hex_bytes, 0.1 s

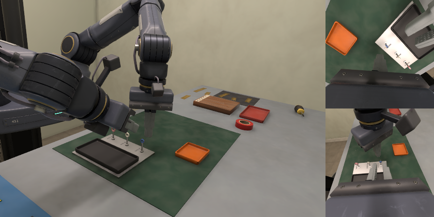R -59 224 489, 45 59 68, 84 0 -55, 16. L -15 274 569, 0 100 -1, -100 0 -9, 0. Camera 1125, 3 34 94, 100 -9 0

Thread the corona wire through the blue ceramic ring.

800800800800800800D9B80E80D7FE800800800FFF
